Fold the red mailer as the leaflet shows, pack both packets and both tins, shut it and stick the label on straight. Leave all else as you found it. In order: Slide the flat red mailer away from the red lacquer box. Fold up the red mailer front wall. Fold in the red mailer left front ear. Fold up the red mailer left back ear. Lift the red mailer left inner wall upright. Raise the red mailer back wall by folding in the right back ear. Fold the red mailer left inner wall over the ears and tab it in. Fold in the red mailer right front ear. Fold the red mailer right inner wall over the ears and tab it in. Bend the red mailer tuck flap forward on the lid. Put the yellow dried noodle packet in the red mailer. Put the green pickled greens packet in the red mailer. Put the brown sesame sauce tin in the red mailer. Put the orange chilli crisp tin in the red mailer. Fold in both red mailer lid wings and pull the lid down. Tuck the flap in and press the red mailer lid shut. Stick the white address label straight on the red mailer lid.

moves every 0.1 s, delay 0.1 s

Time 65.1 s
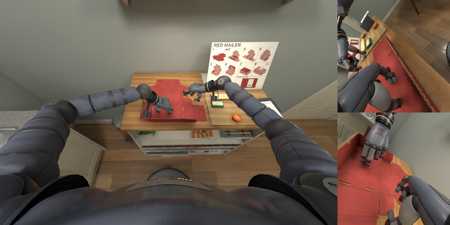C557 R534647371480598509409478536030t515515609i516578609m506543574r490540565l479539559e601599291 L490653348490598518401490500039t515482624i523429624m506425625r490460566l479461560e404587304 E500557

R499509509500503502500 Li502494502
R499509509501503502500 Li502492503
R499508508501502502500 Li502490503
R500506506500502502500 Li502489503
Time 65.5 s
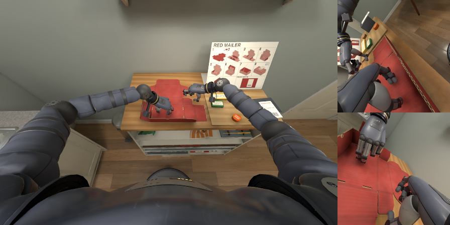C557 R534650374478597511412475540031t516515608i516579609m506544575r490540566l479539560e598601291 L491653348491598518400491500039t515482624i523430624m506425625r490460566l479461560e404587304 E500557

R500503504500501501500 L495514500i502488503
Li502488503
Li503487503
Li503486502
Li503484502
R500502503 Li503484502
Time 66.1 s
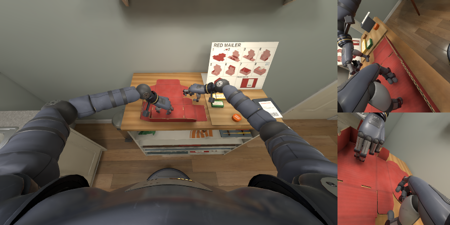C557 R534651375476597511413474541031t516515608i516579609m506544575r490540566l479539560e598602291 L491652348491598518400491500039t515482624i523430625m506425625r490460566l479461560e404587304 E500557

R500502504 Li503483502
Li503482502
R500501504 Li503481501
hold
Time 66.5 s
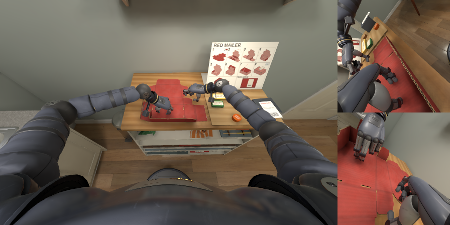C557 R534651376476597511413474541031t516515608i516579609m506544575r490540566l479539560e597602291 L491652348491598518400491500039t515482624i524429625m506425625r490460566l479461560e404587304 E500557

Li503480501
R500502502
R501508502 Li502480501
R502514502 Li502479501
R502515502
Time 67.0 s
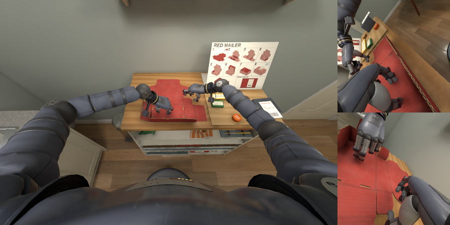C557 R534652376476597511412474541031t516515608i516579609m506544575r490540566l479539560e597602292 L490652348491598518400491500040t515482624i524428625m506425625r490460566l479461560e404587304 E500557

R501512502 Li503478501
R501508502
Li503477501
R499503502
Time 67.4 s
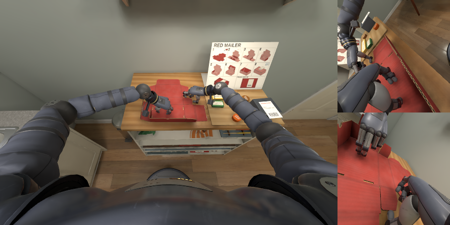C557 R534656376476597511413474541031t516515608i516579609m506544575r490540566l479539560e595604291 L490652348491598518400491500040t515482624i523427625m506425625r490460566l479461560e404587304 E500557

R497503502e501497501 Li504477500
R495503502 Li504476500
R496503502
R496501502t501500500
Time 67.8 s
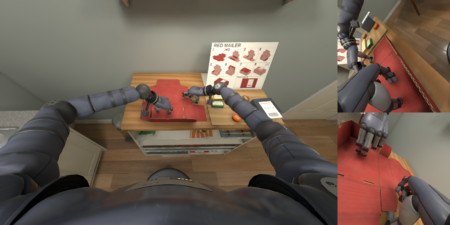C557 R533656376477597511412474541032t515514608i516579609m506544575r490540566l479539560e595603292 L490653349491598518400491500041t515482624i524427625m506425625r490460566l479461560e404587304 E500557

R496498503 Li503476500
R496495503 Li503475500
R496492502
R495490502
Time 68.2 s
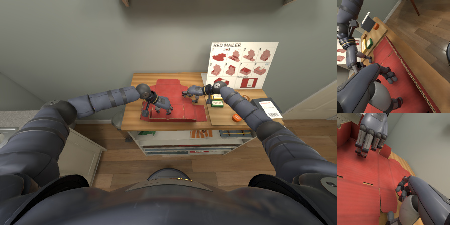C557 R533655376477597511412474541034t514513609i516579609m506544575r490540566l479539560e596603292 L490653348491598518400491500040t515482624i524427625m506425625r490460566l479461560e404587304 E500557

R494489502t502502499
R491488502t503503499
R488487502
R485487502
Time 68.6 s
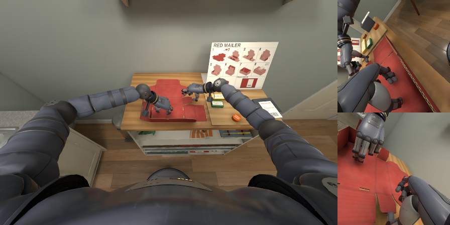C557 R531650376477597511412474541033t514513609i516579609m506544575r490540566l479539560e597601293 L490653349491598518400490500040t515482624i524427625m506425625r490460566l479461560e404587304 E500557

R482490502t503503499
R479495503 Li504474500
R477499504
R475504504t501501501
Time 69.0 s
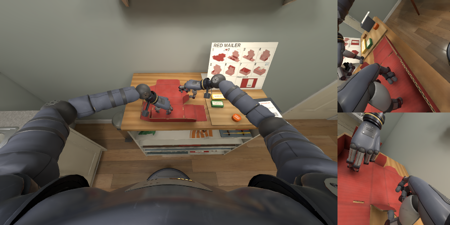C557 R525643377477597511412474541030t517516607i516579609m506544575r490540566l479539560e596599295 L490653349491598518400490500041t515482624i523426625m506425625r490460566l479461560e404587304 E500557

R475509504t500499502
R476515503t499498502
R478516503t498497502
R480513502t499498501
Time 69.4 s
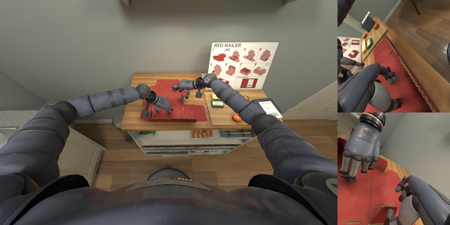C557 R515644377477597511412475541030t517516608i516579609m506544575r490540566l479539560e590601298 L490652349491598518400491500041t515482624i524426625m506425625r490460566l479461560e404587304 E500557

R482515502t498499501
R486517502t499499500
R489518503
R494512503
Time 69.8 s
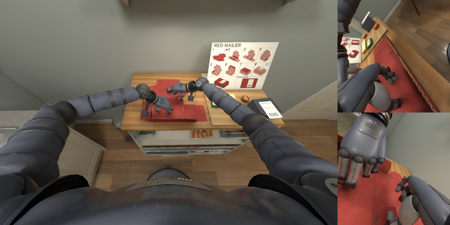C557 R507650377477597511412474541032t516514609i516579609m506544575r490540566l479539560e584603299 L490652349491598518400491500041t515482624i524426625m506425625r490460566l479461560e404587304 E500557

Li503475500
hold
Rt500500499
hold
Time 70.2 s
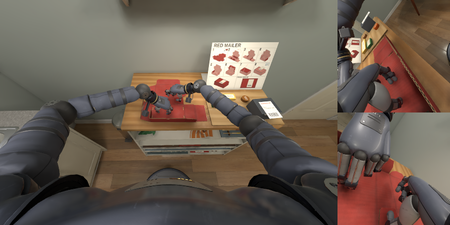C557 R505653377477597511412474541032t515514609i516579609m506544575r490540566l479539560e582604299 L490652349491598518400491500041t515482624i524426625m506425625r490460566l479461560e404587304 E500557

hold
R502503502
Rt500501500
hold
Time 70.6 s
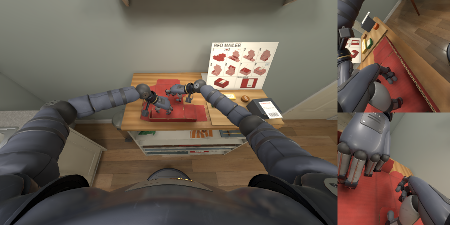C557 R505653377477597511412474541032t515514608i516579609m506544575r490540566l479539560e582604299 L490652349491598518400491500041t515482624i524426625m506425625r490460566l479461560e404587304 E500557

R501502503
hold
Rt500500501
R505501503500498498500t501505499i501495499
R513499503502492494500
R519498504503488492500e506487508
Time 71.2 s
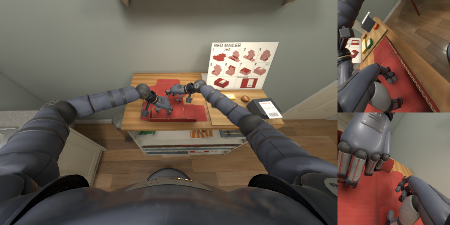C557 R506653377478597511412475540030t516516608i516578609m506544575r490540566l479539560e582604299 L490652349491598518400491500041t515482624i524426625m506425625r490460566l479461560e404587304 E500557

R521497504503487491500t501504499i501495499
R521497503503487490500i501495500
R520497503503487490500i500495500
R520497504503487491500t500502500i500495500
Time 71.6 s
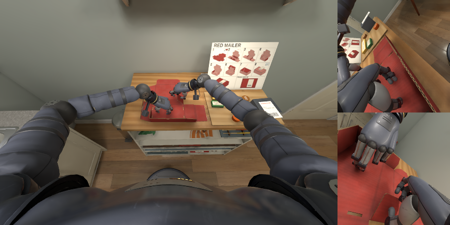C557 R515651377489598513403486521021t517522606i517571608m506544575r490540566l479539560e585598302 L490652349491598518400491500041t515482624i524426625m506425625r490460566l479461560e404587304 E500557

R521497504503487491500i500495500
R517498503502489492500t500503500i501495500
R509500502501494496500t500504500i500497500
Rt501504500i500500499
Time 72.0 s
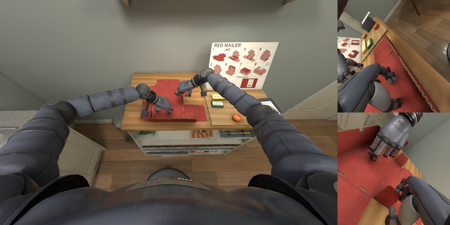C557 R523648378499598517400499502016t517524606i517566608m506543574r490540566l479539560e586594305 L490652349491598518400491500041t515482624i524426625m506425625r490460566l479461560e404587304 E500557

Rt501504500
Rt500503500
Rt500503500
Rt500503500
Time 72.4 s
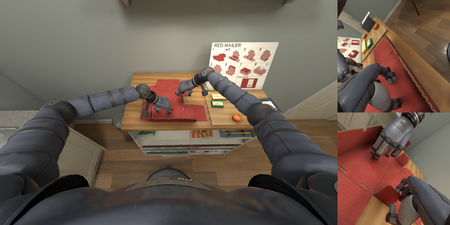C557 R523648378500598518400500500011t518529606i517567608m506543574r490540566l479539560e586594305 L490652349491598518400491500041t515482624i524426625m506425625r490460566l479461560e404587304 E500557

Li503474499
Rt500502500
Rt500502500
Rt500499499i500498499
Rt501506496i502491496m500500498r500500498l500500498
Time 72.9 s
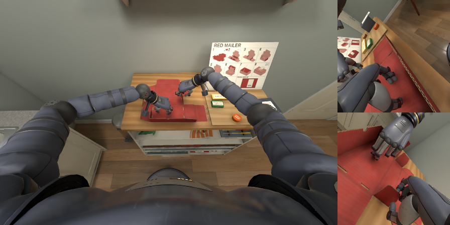C557 R523648378500598518400500500008t518533606i517567608m506543574r490540566l479539560e586594305 L490652349491598518400491500041t515482624i524425625m506425625r490460566l479461560e404587304 E500557

Rt502514492i503483492m500500497r500500497 Li503475500
Rt503521488i505478487m500500497r500500497l501500497
Rt502515492i504484490m500500497r500500497
Rt502514493i503484491m500500497r500500497l501501498
